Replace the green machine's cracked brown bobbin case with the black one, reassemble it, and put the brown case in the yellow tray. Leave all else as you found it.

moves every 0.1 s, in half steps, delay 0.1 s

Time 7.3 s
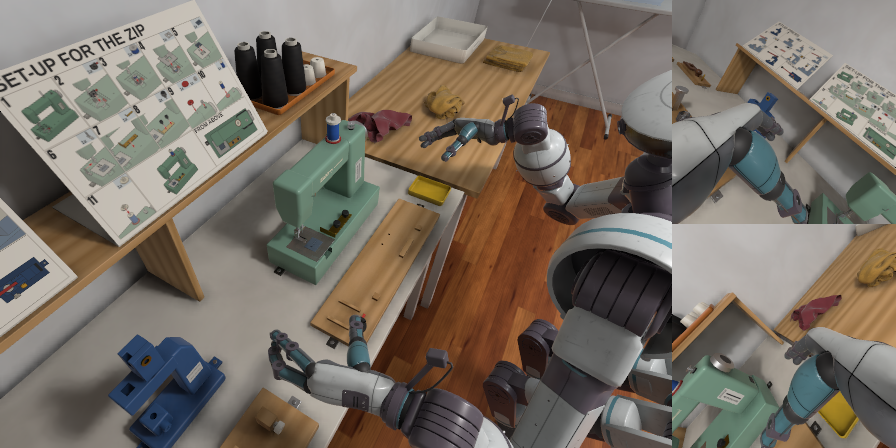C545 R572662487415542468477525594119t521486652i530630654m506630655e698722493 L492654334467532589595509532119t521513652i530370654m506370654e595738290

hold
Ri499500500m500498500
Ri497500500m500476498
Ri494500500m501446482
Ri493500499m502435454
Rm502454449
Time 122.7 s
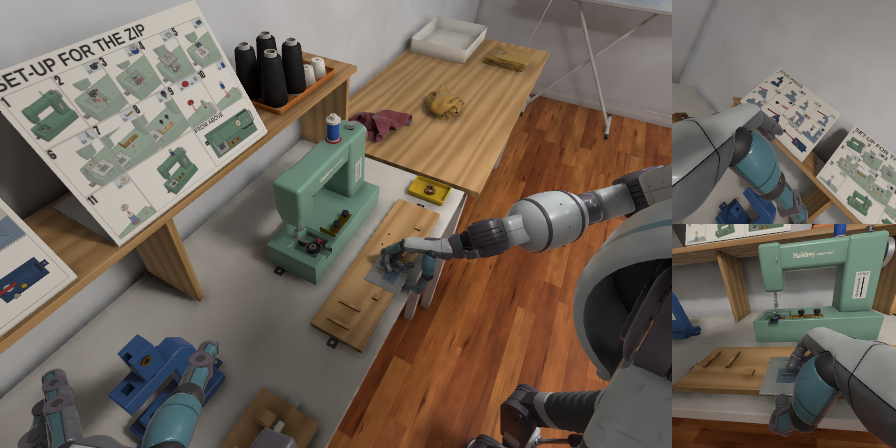C545 R540707401451578461425485565026t524526633i525591635m509555593e698661438 L448598293467532589595509531119t521513652i530370654m506370654e555678235

Ri500495500
R502508498t500499500
Rt500498499i500495500
Rt500498500i500495501
hold
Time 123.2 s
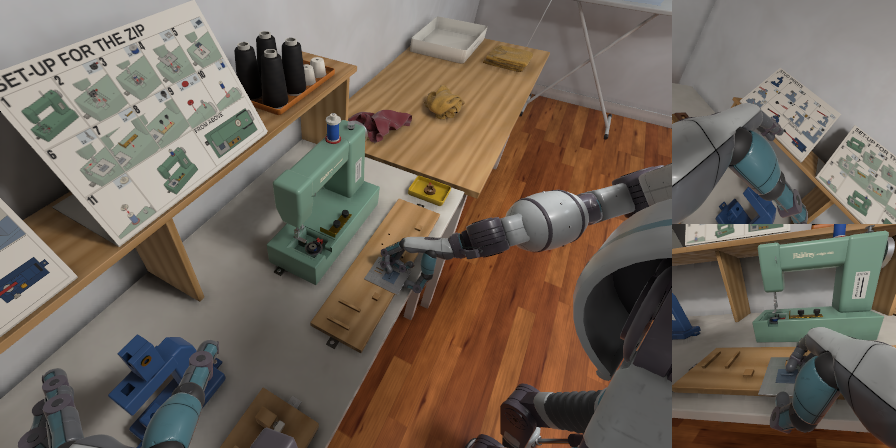C545 R540707401451578461425485565024t524527633i525589635m509555593e698661438 L448598293467532589595509531119t521513652i530370654m506370654e555678235

Ri500495500
Ri500495500
Ri500495500
hold
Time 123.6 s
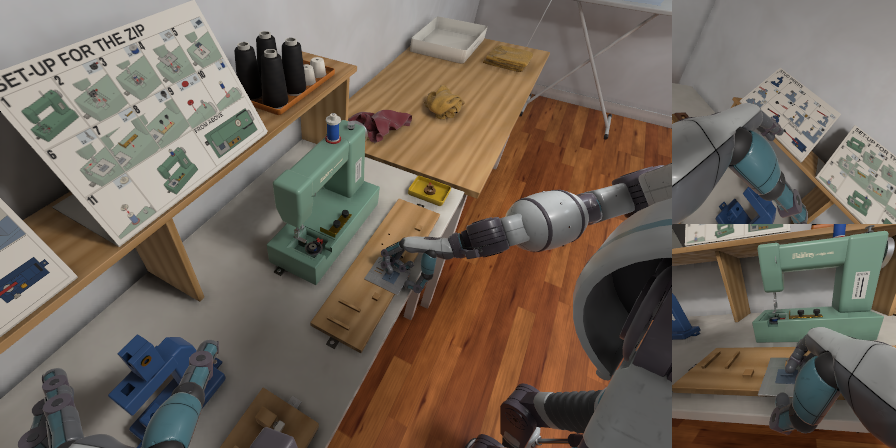C545 R540707401451578461425485565022t524527633i526585635m509555593e698661438 L448598293467532589595509531119t521513652i530370654m506370654e555678235

Rt500501499i500499500
Rt500504499i500498500m500500499
Ri500497499m500500496
Rt500504499
Rt500504499i500495499m500500496
Rm500500496
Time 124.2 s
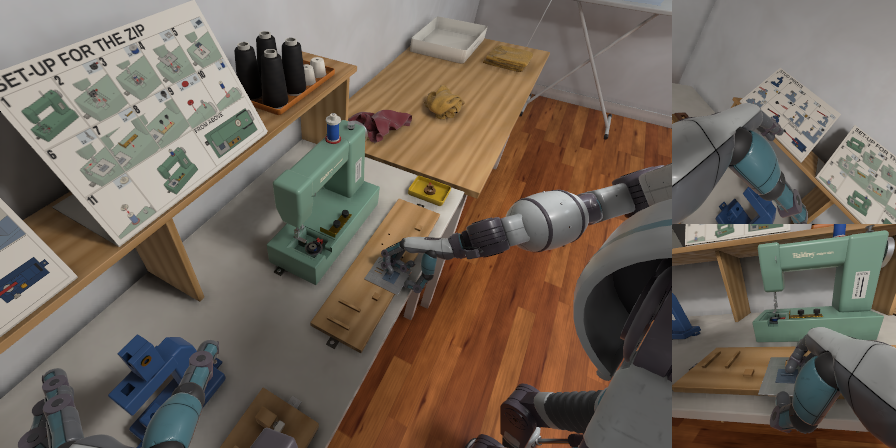C545 R540707401451578461425485565021t524529633i526586634m509555588e698661438 L448598293467532589595509531119t521513652i530370654m506370654e555678235

Rt500504499m500500496
Rt501505499i501493499m500500496
Rt501505498m500500496
Rt501506498m500500496
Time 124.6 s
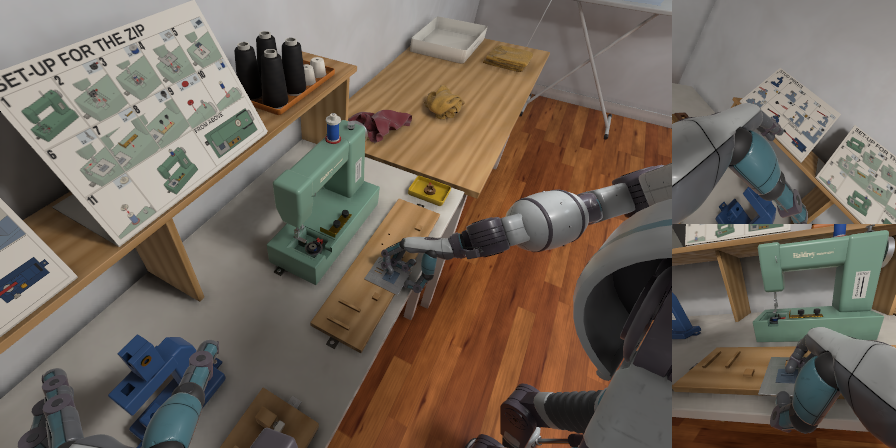C545 R540707401451578461425485565021t524529634i526586635m509555584e698660438 L448598293467532589595509531119t521513652i530370654m506370654e555678235

Rt500506498m500500497
Rm500501497
hold
hold
hold
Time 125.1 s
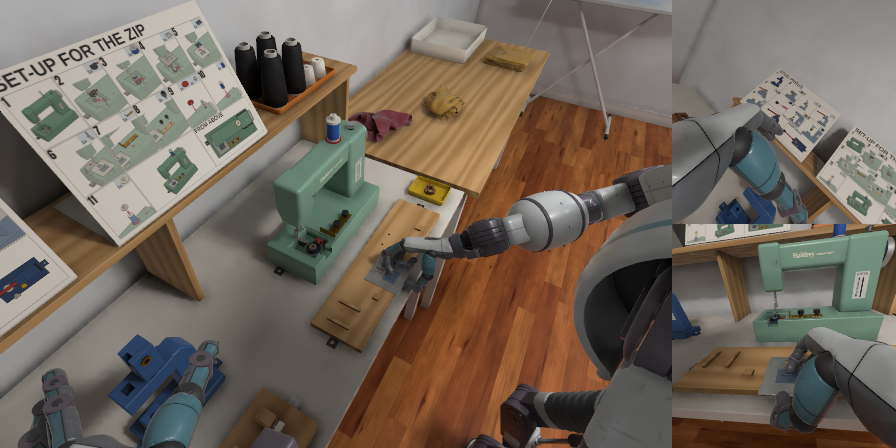C545 R541707401451578461425485565021t524529634i526586635m509556579e698660438 L448598293467532589595509531119t521513652i530370654m506370654e555678235

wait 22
R500506498
R500496498
R500486498
R498474498t501507498i501492498
R500468500i501492497
R500478500
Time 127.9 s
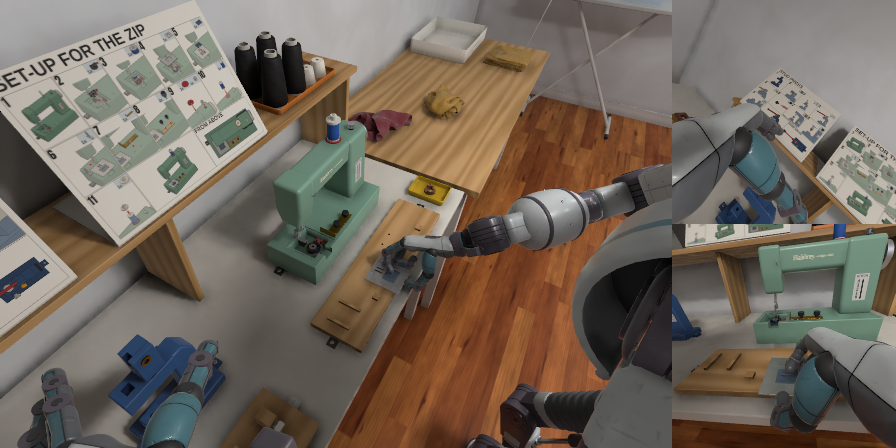C545 R540702401451578461425486565021t525529634i525585635m509556579e697660439 L448598293467532589595509531119t521513652i530370654m506370654e554678235

Rt500507497
hold
Rt499507497
hold
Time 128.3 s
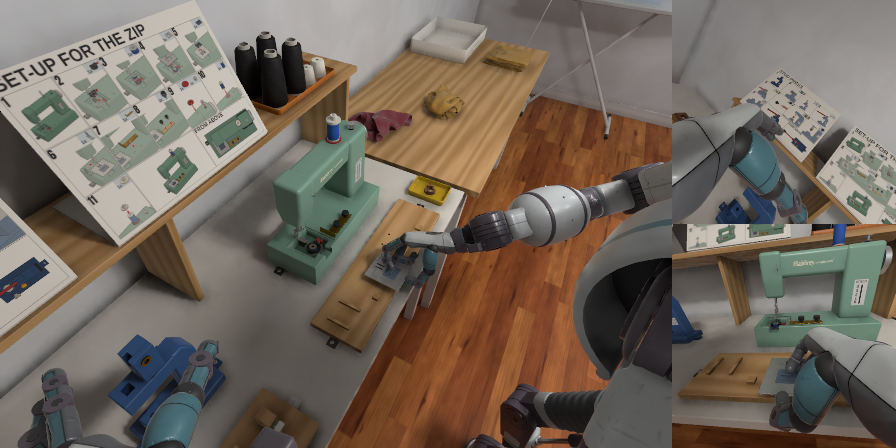C545 R540701401451578461425486565021t525529634i525585635m509556579e697659440 L448598293467532589595509531119t521513652i530370654m506370654e555678235

hold
hold
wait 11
R500498500
hold
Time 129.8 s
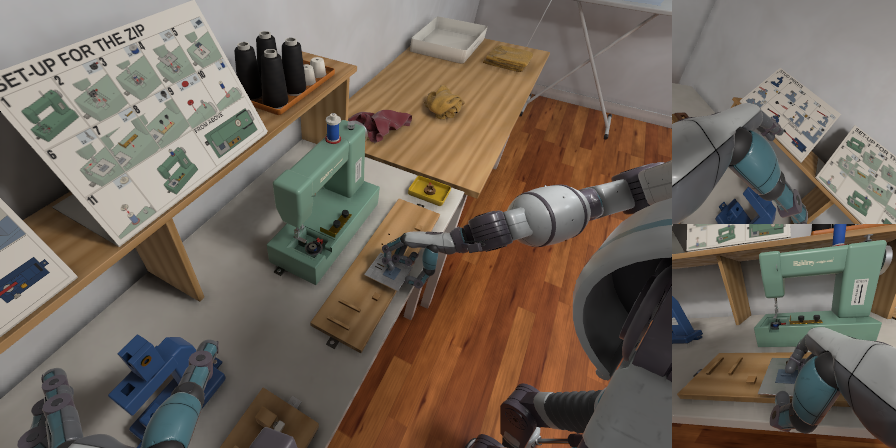C545 R540701401451578461425486565021t525529634i525585635m509556579e697659440 L448598293467532589595509531119t521513652i530370654m506370654e555678235

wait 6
Rt499506497
R494496498
R480488495e478502509
R460474487500498502500
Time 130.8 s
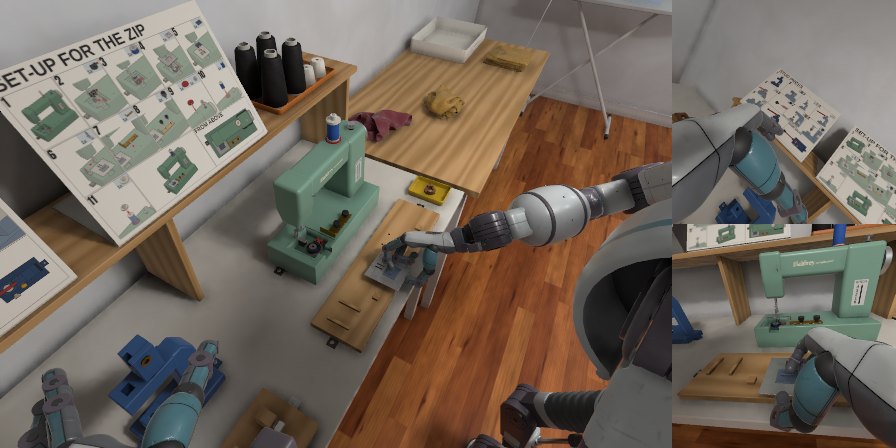C545 R540701401451578461425486565021t525529634i525585635m509556579e696659440 L448598293467532589595509531119t521513652i530370654m506370654e555678235

R437458480500496502500
R421450476500496500500
R411448483500496500500
R410458501500496500500e403502521
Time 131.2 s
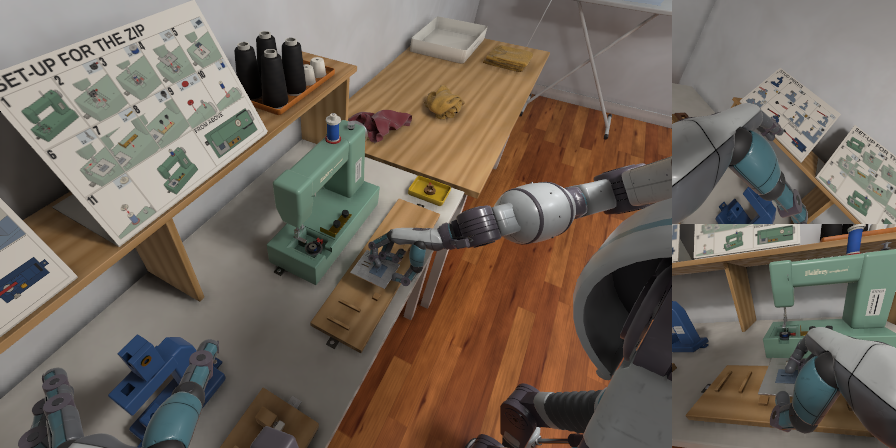C545 R527692397452578460424486563021t525529634i525585635m509556579e679663442 L448598293467532589594509532119t521513652i530370654m506370654e555678235

R415476533e415486529
R422494555500500498500t499506498e429480530
R430506556498500498500
R437508546
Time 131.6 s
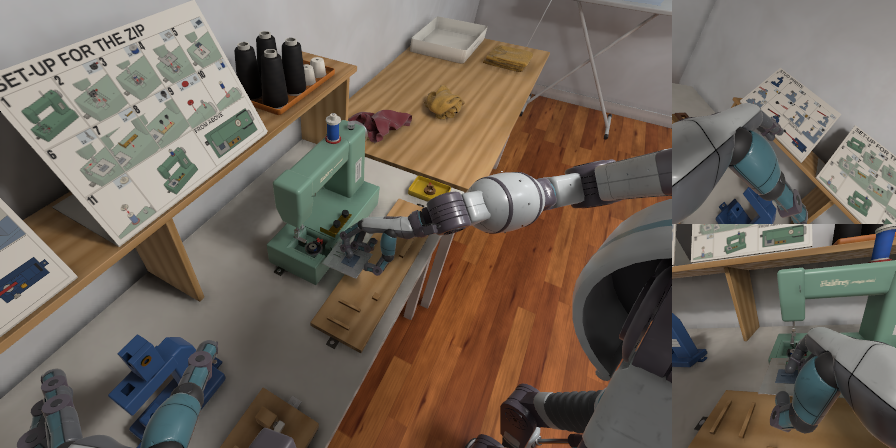C545 R508689405453578458423487562021t524529634i525585635m509556579e664660448 L448598293467532589595509532119t521513652i530370654m506370654e555678235

R451508536i502492497
R465506523
hold
R496502502
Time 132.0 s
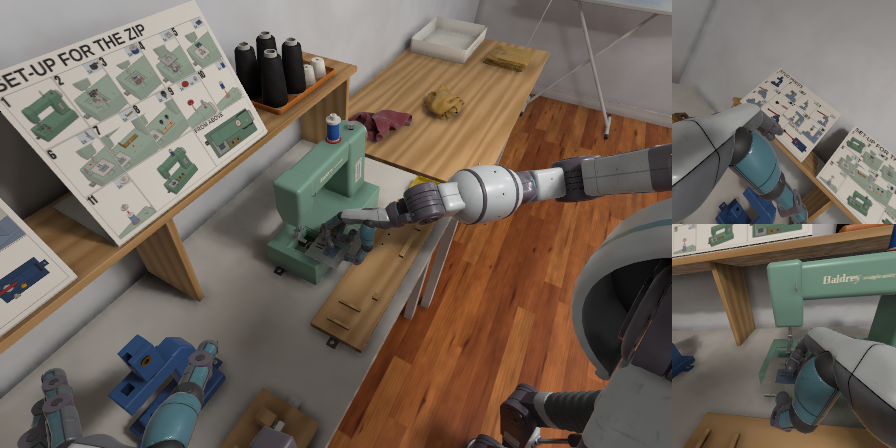C545 R500690410454578458423487562021t524529634i526585636m509556579e657659449 L448598293467532589595509532119t521513652i530370654m506370654e554678235

hold
R500500500500500500500
hold
hold
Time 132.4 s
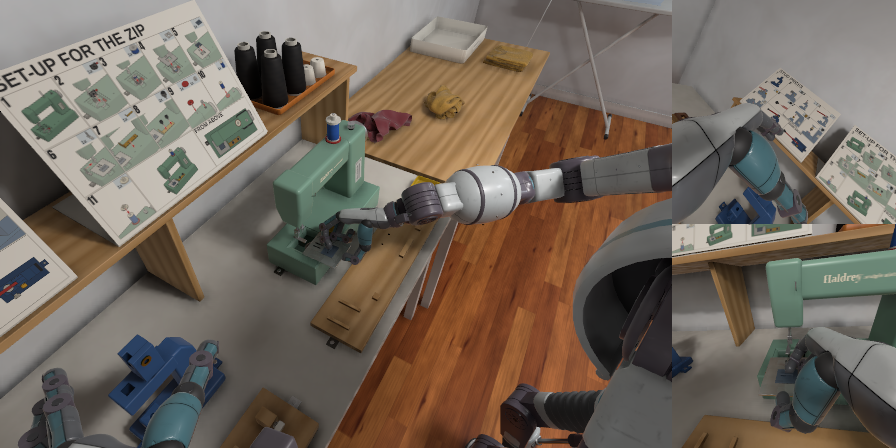C545 R500690410453578458423487562021t524529634i526585636m509556579e657659448 L448598293467532589595509531119t521513652i530370654m506370654e554678235

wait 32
Rt500506498
hold
hold
hold
hold
hold
hold
hold
hold
hold
hold
hold
hold
hold
hold
hold
hold
Rt501506498
hold
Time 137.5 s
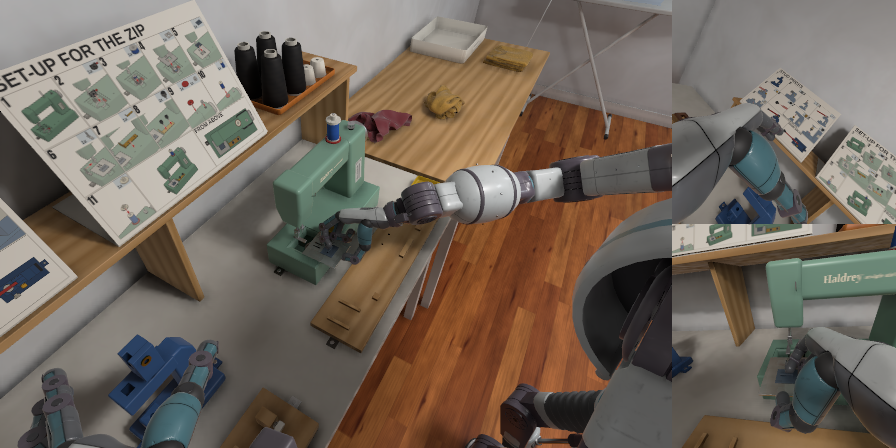C545 R500690410453578458423487562021t524529634i526585635m509556579e657659448 L448598293467532589595509531119t521513652i530370654m506370654e554678235

hold
hold
hold
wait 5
R488502504498504496500
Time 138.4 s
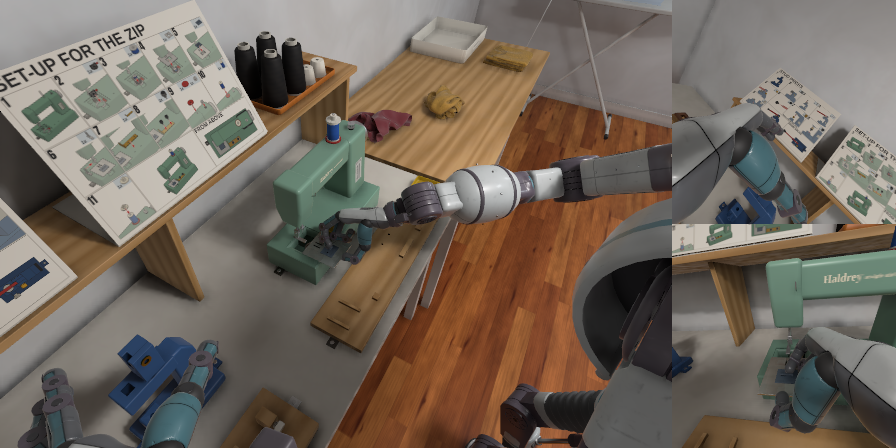C545 R500690410453578458423487562021t525529634i526585635m509556579e657659448 L448598293467532589595509531119t521513652i530370654m506370654e554678235

R476504511496506494500
R466504515496506494500e464494501
R467504517e468490505
R469500517t500507497
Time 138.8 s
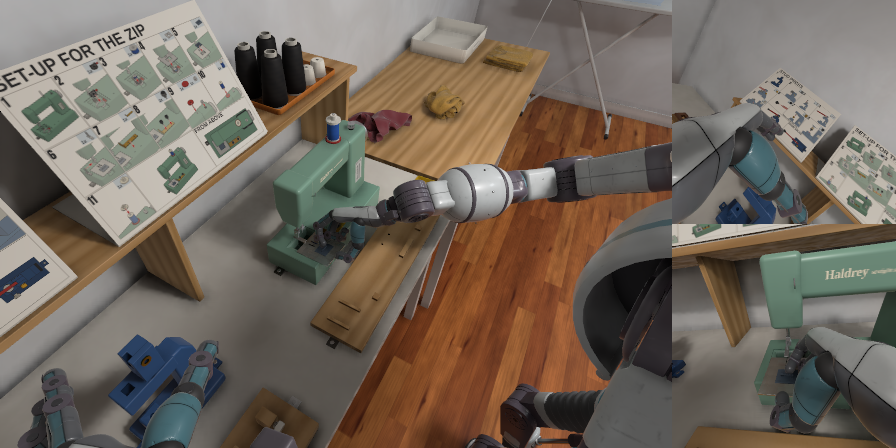C545 R494691413455579458425491565021t525529634i526585635m509556579e651658449 L448598293467532589595509532119t521513652i530370654m506370654e555678236

R474502515
R482500513500500500500i500492497
R490500508500500498500
R494502508
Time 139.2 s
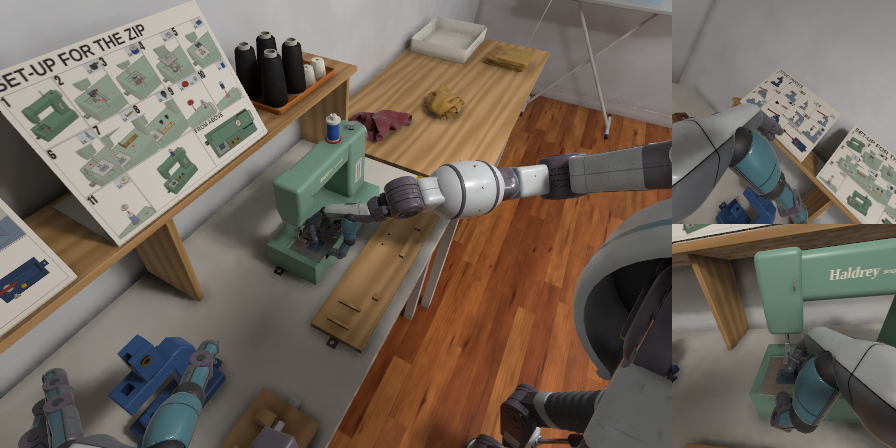C545 R491691415455579458424492565021t523529634i525585635m509556579e648657449 L448598293467532589595509532119t521513652i530370654m506370654e555678235

R496504508
R496504506
R494504506
R494504506
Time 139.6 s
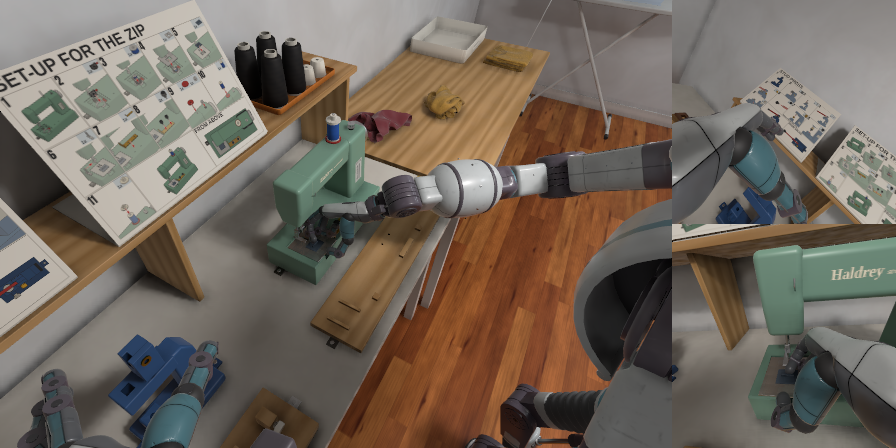C545 R490691416455579458424492564021t523529634i525585635m509556579e647657449 L448598293467532589595509531119t521513652i530370654m506370654e555678235

R494506504500502502500
R500508500502502506500i501492497
R502508500504502508500
R502508500
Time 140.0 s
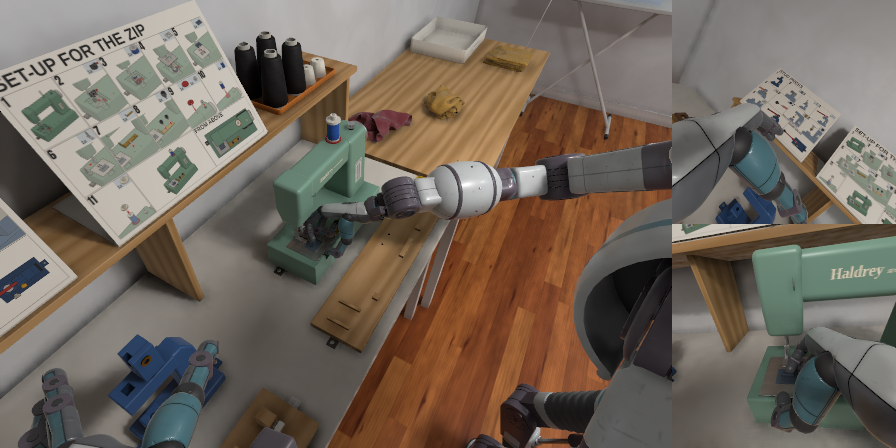C545 R489692416453578459425488564021t524529634i525585635m509556579e648658448 L448598293467532589595509531119t521513652i530370654m506370654e555678236

hold
Rt501506498
R500508502500500500500
hold
hold
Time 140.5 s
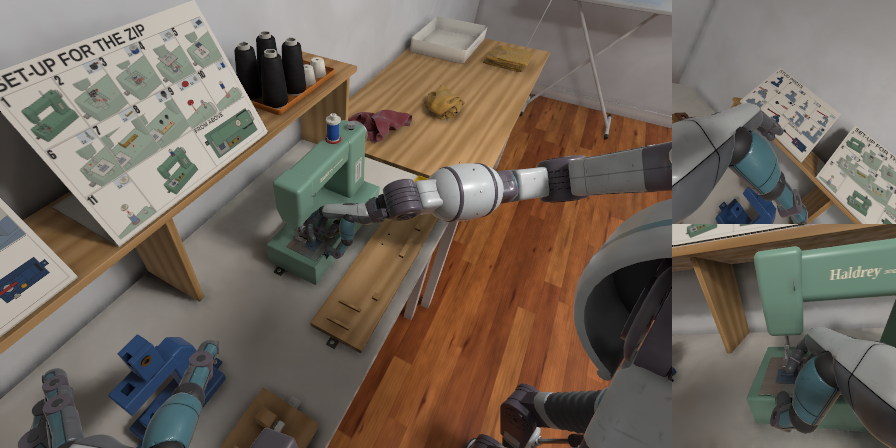C545 R489692416452578460424487564021t524529634i525585635m509556579e648659448 L448598293467532589595509531119t521513652i530370654m506370654e555678236

hold
R500506500
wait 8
R500506500500502500500
hold
hold
hold
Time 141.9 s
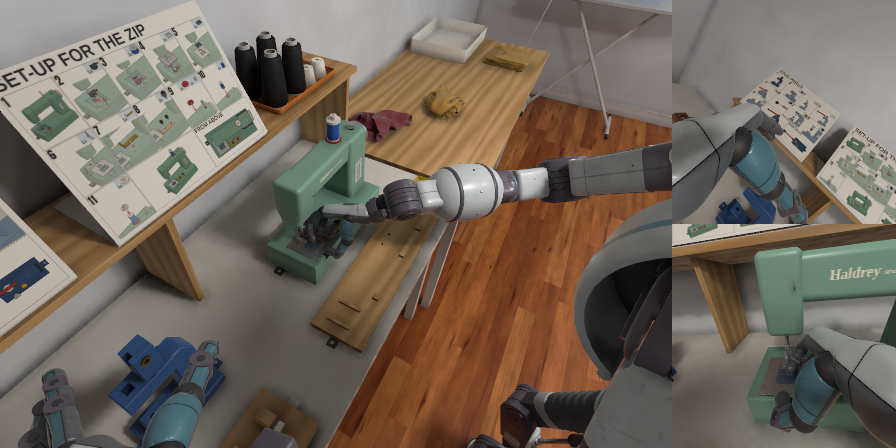C545 R489692416452578460425486564021t524529634i525586635m509556579e648659448 L448598293467532589595509531119t521513652i530370654m506370654e555678235

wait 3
Rt500503499i500496498
Rt501500500i500499500
Rt500499500i500501500
hold
Rt500498500i500502500
Rt500498500
Rt500496500i499506501
Rt500498500i499506501
Ri499506501
